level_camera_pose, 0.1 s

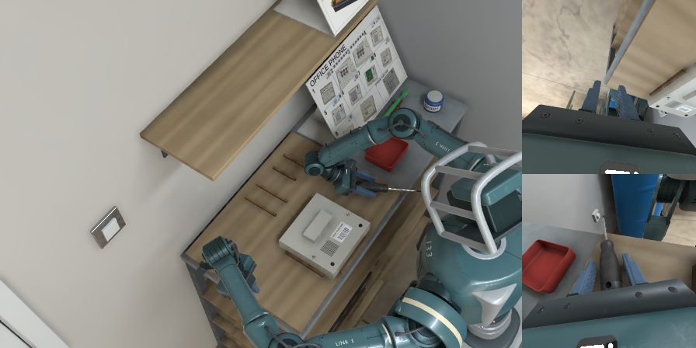R 224 1605 1038, 85 52 -10, -12 1 -99, 48. L -138 1491 638, 31 94 -15, 45 -1 89, 30. Base. Camera 1639, -6 82 57, 100 8 0
R556901510585552490488501401048 L465873410531594485545499589030 B500500500

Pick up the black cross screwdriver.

R556901510585552491488501401008
